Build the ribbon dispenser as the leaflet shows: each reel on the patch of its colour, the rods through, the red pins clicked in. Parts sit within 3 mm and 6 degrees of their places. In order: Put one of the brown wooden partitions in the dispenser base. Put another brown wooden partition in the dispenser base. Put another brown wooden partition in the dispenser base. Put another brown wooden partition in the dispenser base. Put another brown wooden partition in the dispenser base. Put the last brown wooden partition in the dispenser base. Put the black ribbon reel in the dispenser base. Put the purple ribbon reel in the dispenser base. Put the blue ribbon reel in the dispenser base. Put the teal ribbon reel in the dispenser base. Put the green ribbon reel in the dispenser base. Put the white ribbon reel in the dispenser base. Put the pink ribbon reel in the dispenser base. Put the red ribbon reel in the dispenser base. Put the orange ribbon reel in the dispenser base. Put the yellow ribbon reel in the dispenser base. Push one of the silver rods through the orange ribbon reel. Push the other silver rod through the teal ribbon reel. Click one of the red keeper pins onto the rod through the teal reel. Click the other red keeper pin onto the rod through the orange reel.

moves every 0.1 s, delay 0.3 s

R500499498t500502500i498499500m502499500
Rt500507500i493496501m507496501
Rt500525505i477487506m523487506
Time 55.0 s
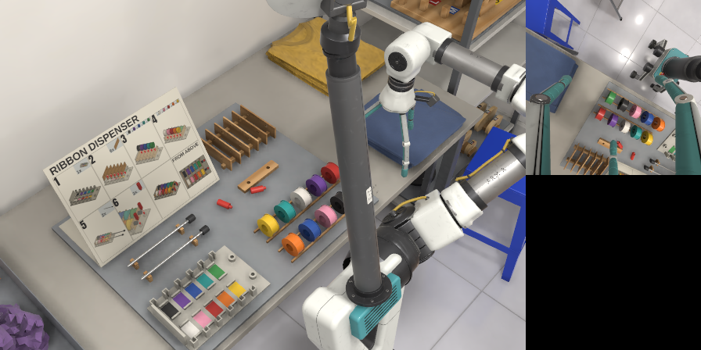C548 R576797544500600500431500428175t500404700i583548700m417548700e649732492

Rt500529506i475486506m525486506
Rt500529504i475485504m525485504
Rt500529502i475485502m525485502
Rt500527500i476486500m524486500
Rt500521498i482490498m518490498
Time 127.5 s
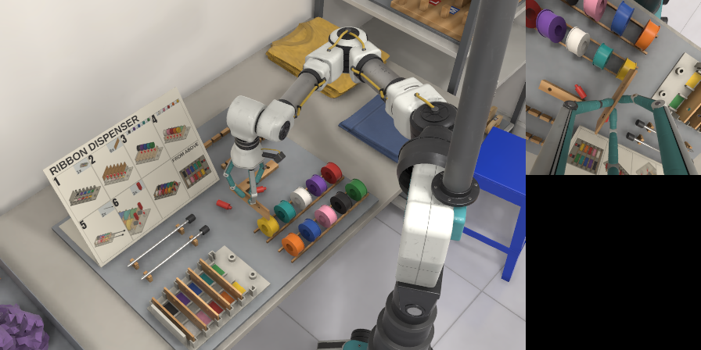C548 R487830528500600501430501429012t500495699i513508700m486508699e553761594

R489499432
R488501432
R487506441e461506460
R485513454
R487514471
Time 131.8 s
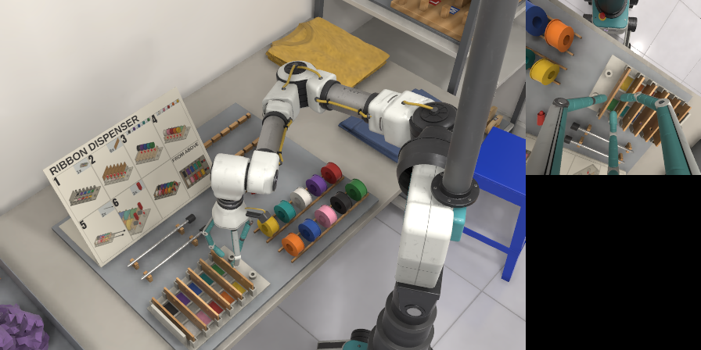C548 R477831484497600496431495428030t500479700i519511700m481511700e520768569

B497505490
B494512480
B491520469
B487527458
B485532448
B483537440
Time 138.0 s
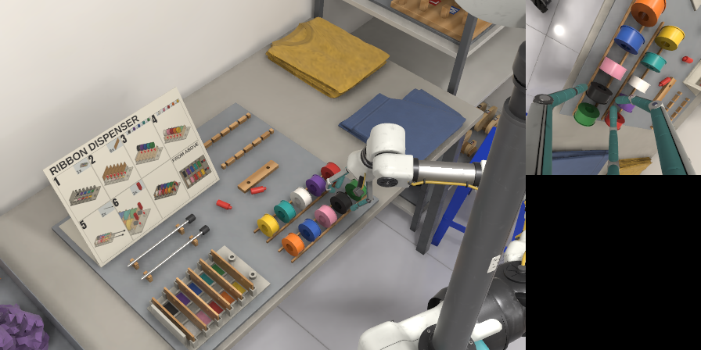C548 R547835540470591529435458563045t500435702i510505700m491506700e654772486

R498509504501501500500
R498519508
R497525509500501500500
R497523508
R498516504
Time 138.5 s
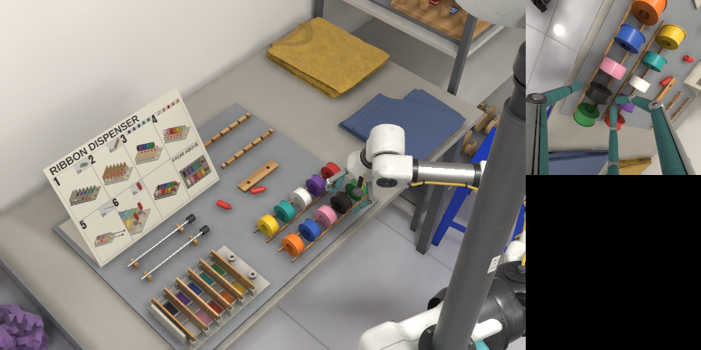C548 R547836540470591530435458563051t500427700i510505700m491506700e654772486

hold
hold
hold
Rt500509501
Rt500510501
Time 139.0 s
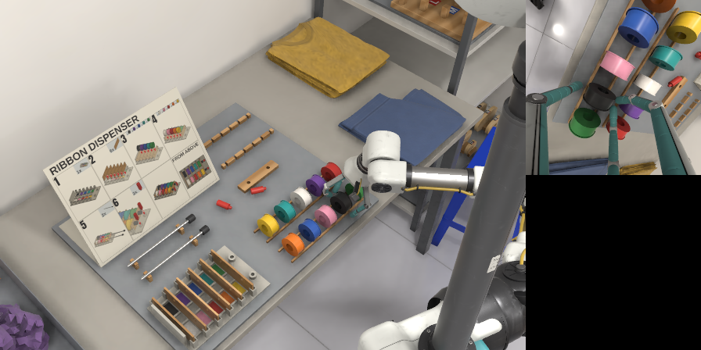C548 R546844543470591529435458564051t500427700i510505700m491506700e652776485

Rt500508500
Rt500505499
Rt500505499
Rt500506499i499500499
Rt500508500
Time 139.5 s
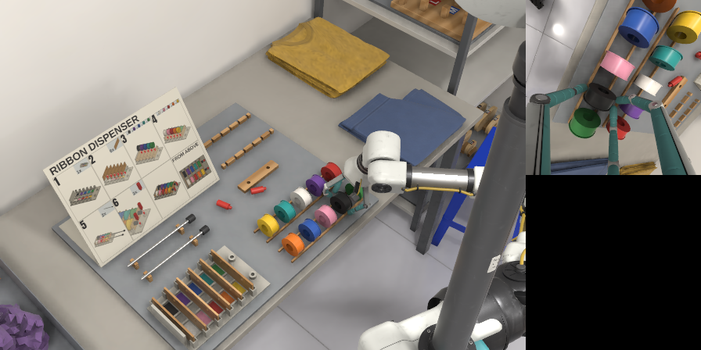C548 R546844543470591530435458564044t500437700i510505700m491506700e652776485

Rt500509499i499498498m499498499
Rt500510500i499496498m499496499
Rt500510500i499494499m500494499
Rt500509501i499492500m501492499
Rt500508501i499490500m501490499
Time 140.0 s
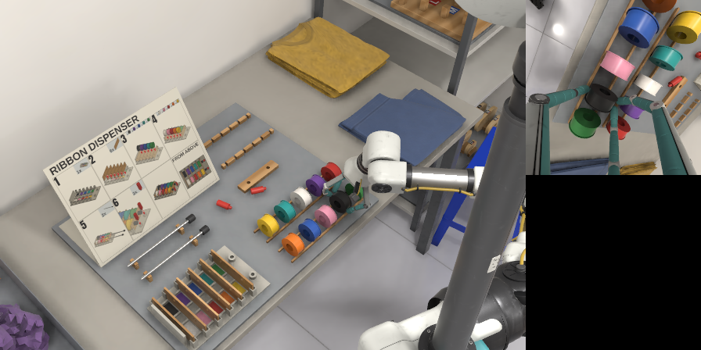C548 R546844543470591530435458564043t500442699i509508699m490508700e652776485

hold
hold
R499484498e503491501
R498469497501500501500
R492453494
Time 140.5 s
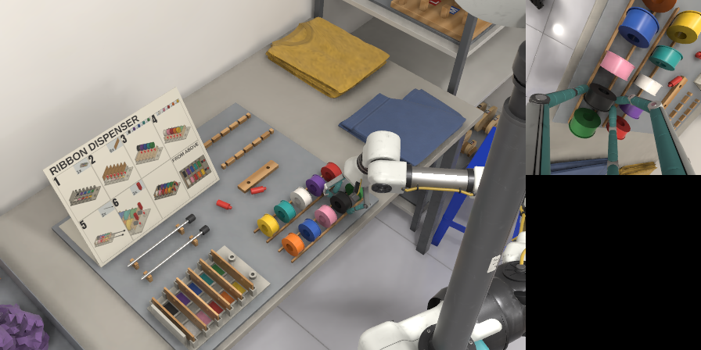C548 R546844543470591530435458564042t500439700i509505700m490504700e652776485

R484449487
R469461477
R456477467500500500500
R447491461501500500500e463506514
R444497459e459508514
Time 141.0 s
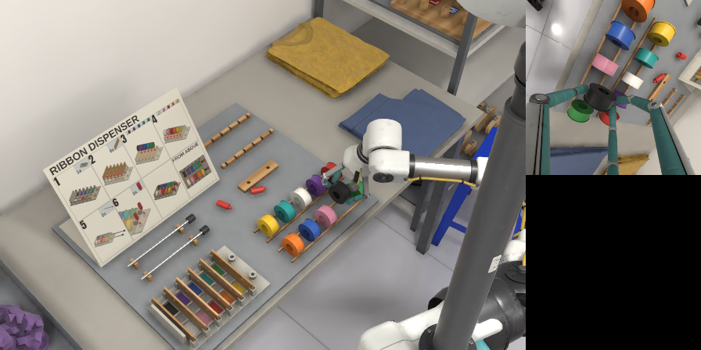C548 R543830541469590530436457563042t500439700i509504700m490504700e652771487

R444498459501500501500e455507513
R444498458
R444498459
R444498458501500501500
R444499459
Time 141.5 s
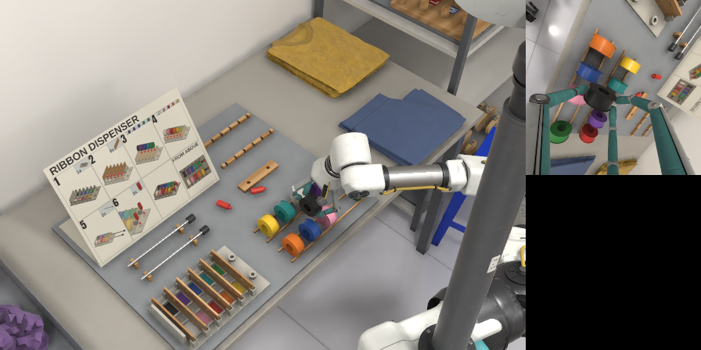C548 R521826525469590531436456563042t500439700i509504700m490504700e636773493

R444499459501500501500e445507502
R444498459e444504499
R444498458501500501500e443503496
R444498458e442504493
R444498458501500501500e442503490
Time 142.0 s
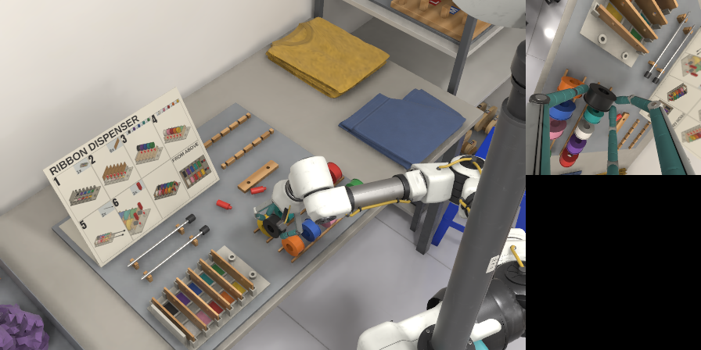C548 R497826508468589532437455563042t500439700i509504700m490504700e612777496

R445498459e442502487
R445498459501500501500e442501484
R444498459e443500481
R444499459501500501500e443499477
R444498459e444497474
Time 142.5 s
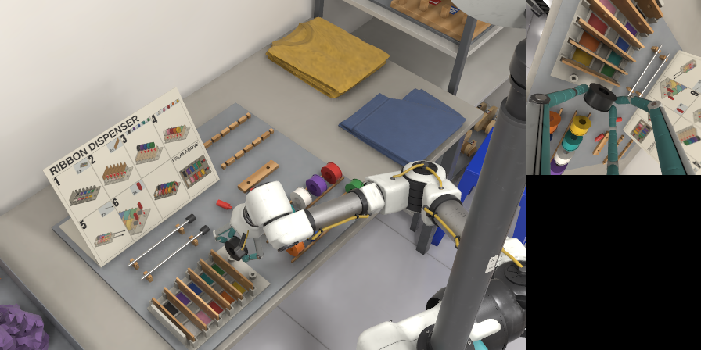C548 R474826491467589533437454563042t500439700i509504700m490504700e586778492

R445498458501500502500e446496471
R445498458
R447500460
R457507468
R471515478
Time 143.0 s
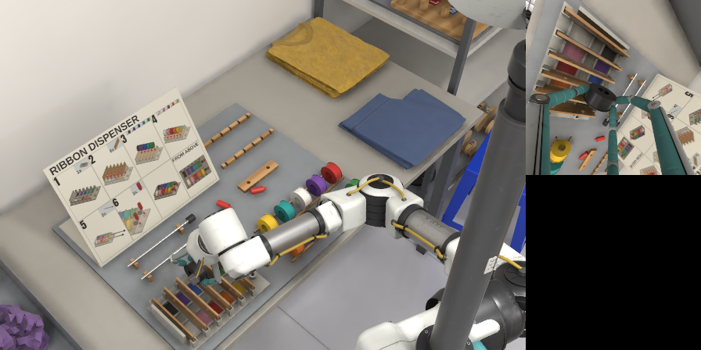C548 R450825474466588534438452562042t500439700i509504700m490504700e561777482

R485514488501499501500
hold
hold
hold
hold
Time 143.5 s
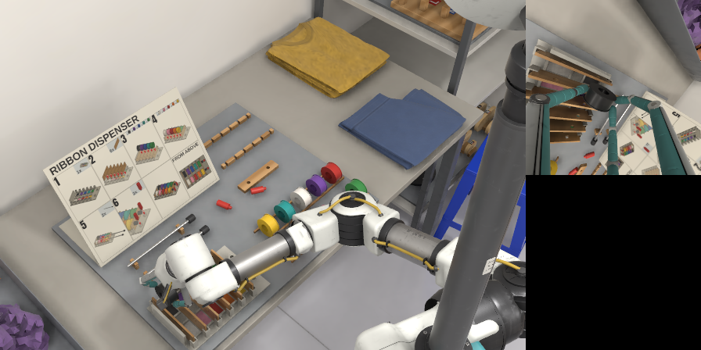C548 R435830464466587534438451562042t500439700i509504700m490504700e546777470

hold
hold
R501499500
hold
hold
R501499499
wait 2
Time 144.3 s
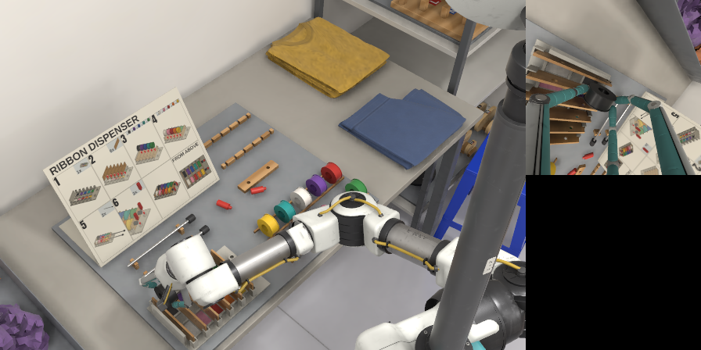C548 R435830464465587535438451561042t500439700i509504700m490504700e546778470

R500503499t500502500i500501500m501501500
R500508499500500499500
R499518499
R500526500i500499499m500499500e501510497
R500529499t500502500m499498500e503511497
R500525499m499499500
R500516499
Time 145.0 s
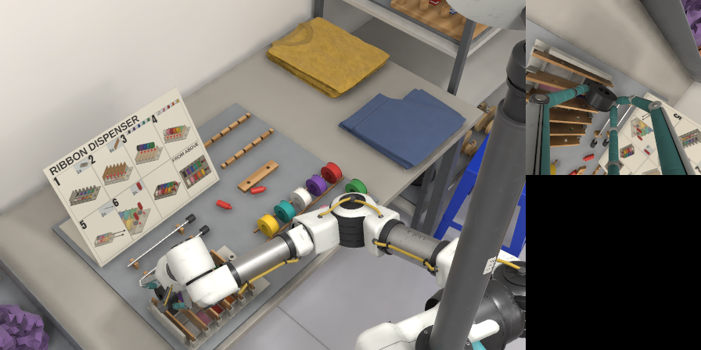C548 R435832464466587534438451561043t500439700i509506700m490506700e546779470

hold
hold
hold
Rt500494499m501499499
Ri501498500
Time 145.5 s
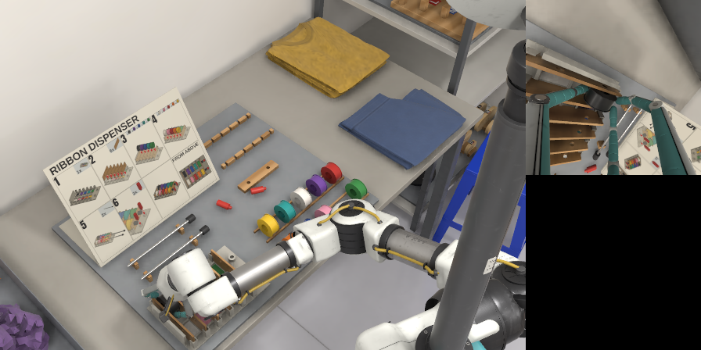C548 R435842464466587534438451561044t500439700i509506699m490506700e546783468

Rt500494499m501499499
Rt500497500i500499500
Ri500501500
hold
Rt500499501
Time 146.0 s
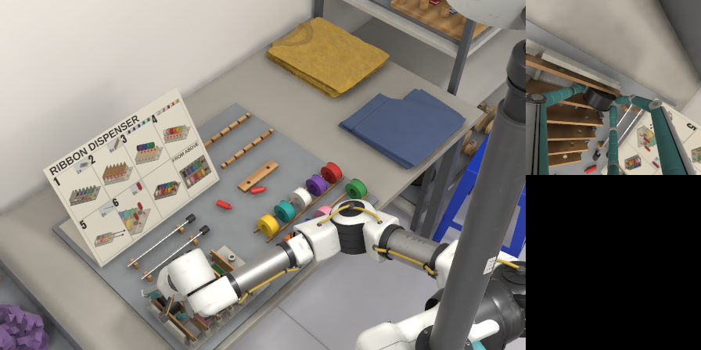C548 R435842464466587534438451561047t500432699i510505699m491505699e546783468

hold
Rt500498500
Rt500497500
Rt500498500
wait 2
R499498500
R499494501
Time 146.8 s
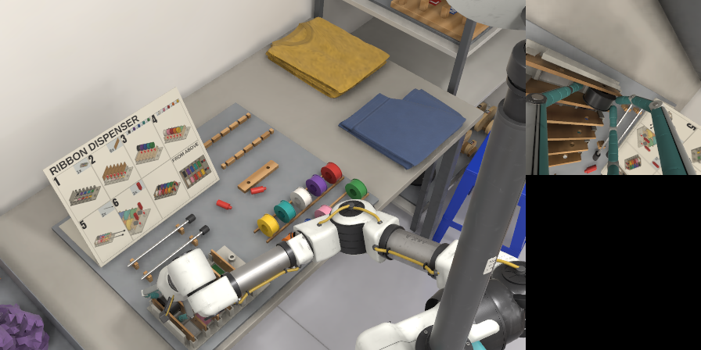C548 R435842464466587534438451561050t500427700i510506699m491505699e546783468

R503483497m500501500
R507472493t500499500
R508461491
R507459496e500482508
R512469507e509486514
R521483519e520493520
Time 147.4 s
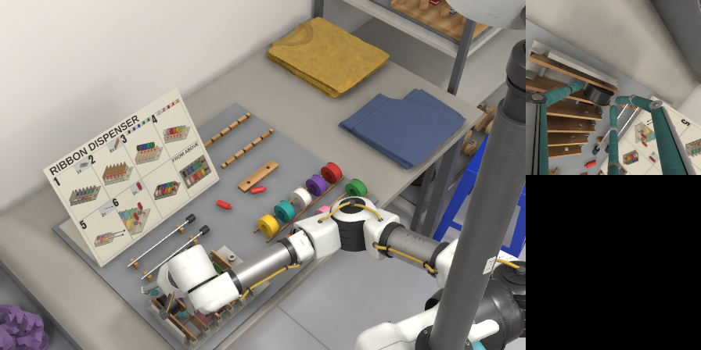C548 R436836463466587534438451561051t500427700i510506699m491506699e547781469

R534494532499500500500e534501527
R542498540499500499500e543504530
R547500544e549503531
R548500546499500499500e551502529
R548499546e553501527
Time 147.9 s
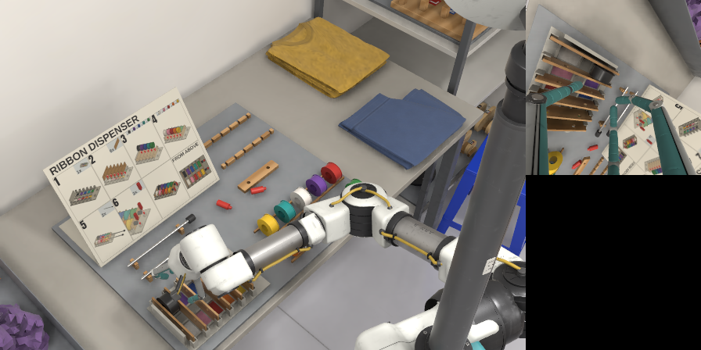C548 R444827469465587534438451561051t500427700i510506700m491506699e552777476

R548499546499501499500e553500524
R548499546e553499521
R548499546e553498518
R548499546499500499500
R547500546
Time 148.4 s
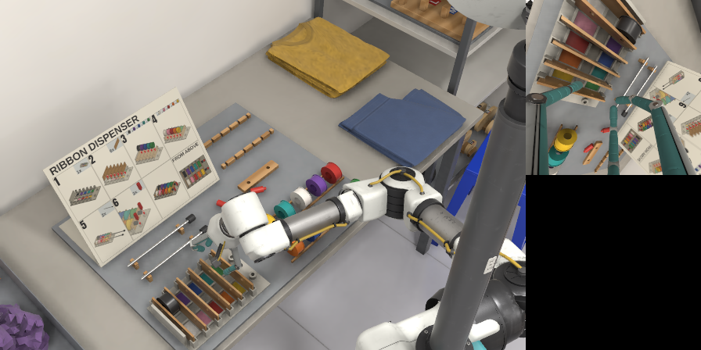C548 R465827489466588533437453562051t500427700i510506700m491506699e574778488

R547499546
R547499546500500499500
R547499546500500498500e549492505
R547499546e547490504
R547499546499500499500
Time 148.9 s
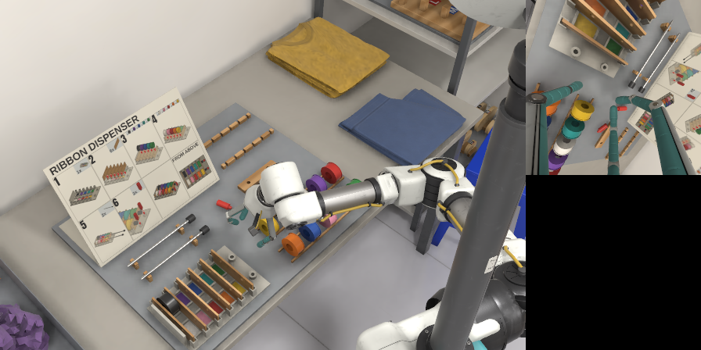C548 R485827509467589532437454563051t500427700i510506700m491506699e597777495

R548499546499500499500
R547499546
R547499545
R547499545500500499500
R548499546e533490495
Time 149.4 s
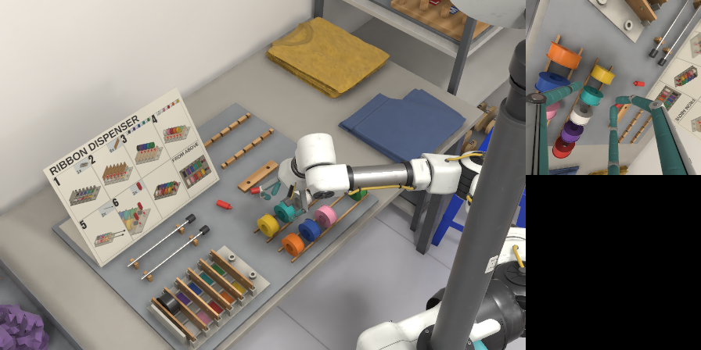C548 R506827530468590531436456563051t500427700i510506700m491506699e617774496

R547501546499500499500e529490495
R545504543e525492495
R533514531
R519522518
R507519506
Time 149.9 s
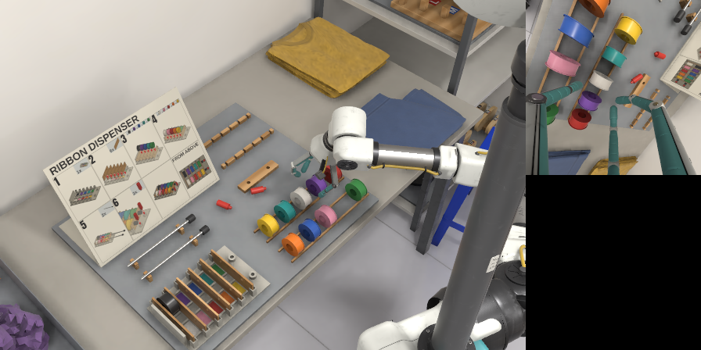C548 R526828550469590530436457563051t500427700i510506700m491506699e632771494

hold
R500502499
hold
hold
hold
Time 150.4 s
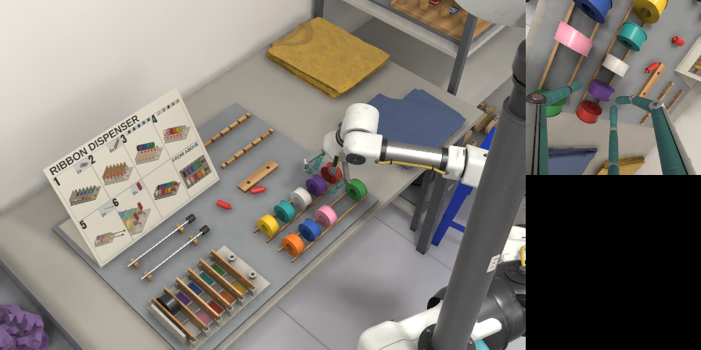C548 R533834556469590530436457563051t500427700i510506700m491506699e637772493

hold
R498498498
hold
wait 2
R496509502
R492519506
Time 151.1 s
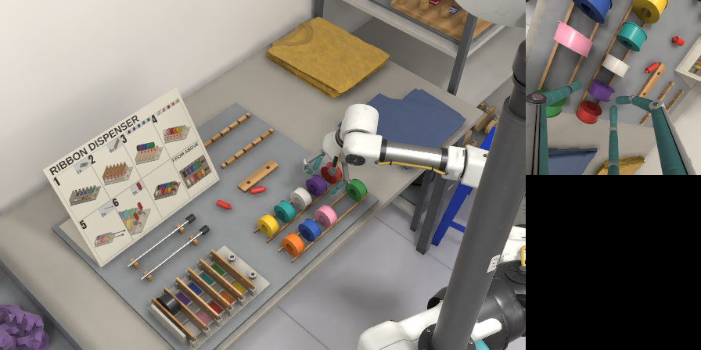C548 R533834556469590530436457563051t500427700i510506700m491506699e636773493

R491526507
R492524506
R496516503
hold
hold
hold
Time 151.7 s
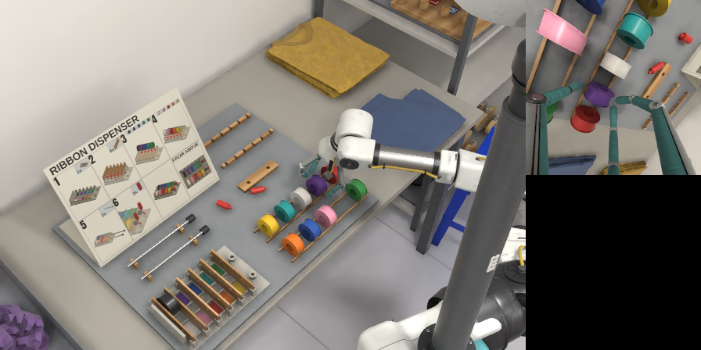C548 R530842559469591529436458564051t500427700i510506700m491506699e633776493

hold
Rt500510501
hold
Rt500509500
Rt500505499
Rt500505499
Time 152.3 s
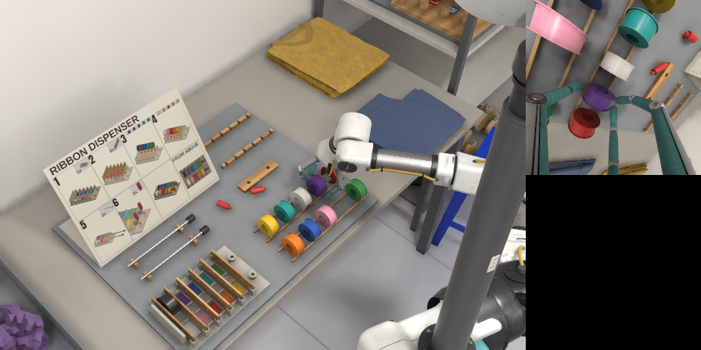C548 R530844559469590530436457563049t500429700i510506700m491506699e632777493

Rt500507499i499499500
Rt500509500i499498500m499498501
Rt500510500i499497500m499496501
Rt500511500i499495499m499495500
Ri499493498m499493499
